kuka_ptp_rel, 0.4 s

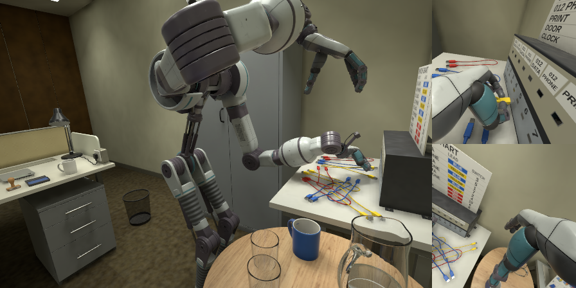R joints 114 39 -71 127 66 -102 81, 599 -37 1234, 2 0 -100, 100 0 2, 119, tips 21 -14 152, 30 130 154, 6 130 154. L joints 29 10 -5 108 -35 -85 113, 718 376 840, 69 9 -72, 13 -99 1, 1, tips 24 -43 133, 27 -72 136, 9 -56 79. Torso joints 493. Base. Camera 718 -814 1251, -59 77 -24, 80 59 -7

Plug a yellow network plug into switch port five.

R: PTP_REL {A1 0.05, A2 0.03, A3 0.05, A4 0.04, A5 0.05, A6 -0.03, A7 0.00}
L: PTP_REL {A1 3.20, A2 2.30, A3 -2.77, A4 -2.02, A5 2.08, A6 -5.65, A7 -0.03}
L: GRIP(0.0)
